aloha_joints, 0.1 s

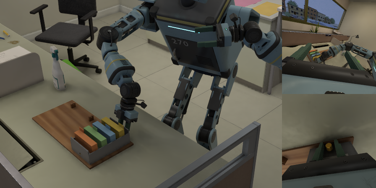R joints 117 10 -116 74 -105 61 -93, 615 -69 26, 28 -7 -96, 26 97 0, 34. L joints 60 66 6 136 -75 45 2, 427 209 484, 53 -84 -7, -84 -54 8, 110. Torso joints 354. Base. Camera 1805 889 1164, -69 -49 -52, -56 83 -4
[1.051, 1.155, 0.105, 2.374, -1.301, 0.777, 0.042, 1.00, 2.046, 0.183, -2.021, 1.284, -1.829, 1.068, -1.628, 0.31, 0.354, 0.000, 0.000, 0.000]

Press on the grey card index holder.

[1.051, 1.155, 0.106, 2.375, -1.301, 0.777, 0.042, 1.00, 2.060, 0.193, -2.020, 1.319, -1.832, 1.079, -1.608, 0.31, 0.354, 0.000, 0.000, 0.000]
